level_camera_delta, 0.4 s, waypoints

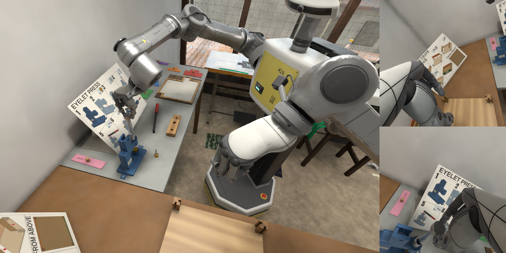R -211 454 528, 1 100 0, -88 0 48, 11, tips 15 32 134, 18 70 135, 7 48 68, -11 46 60. L 113 324 212, 0 100 0, 95 0 31, 22, tips 14 -24 134, 16 -78 135, 7 -47 80, -11 -43 72. Base. Camera 712, 5 69 72, 100 -7 0

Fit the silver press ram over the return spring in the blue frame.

R500506500499500502489t502520493i503480493m500500500r500499501 L500500500500500500501t500500501i499500500m500500500r500500500 B500500500
